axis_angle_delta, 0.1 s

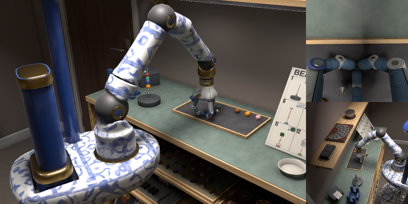R 510 114 9, 0 0 -100, 18 98 0, 9, tips 0 -12 133, 10 6 133, -11 6 133. Base. Camera -231 -987 694, 37 83 -42, 90 -43 -5

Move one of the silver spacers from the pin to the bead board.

position: 0.0 0.0 0.0; gripper: 1.1; thumb: 0.0 -0.2 0.0; index: 0.1 0.1 0.0; middle: -0.1 0.1 0.0
base: 0.0 0.0 0.0
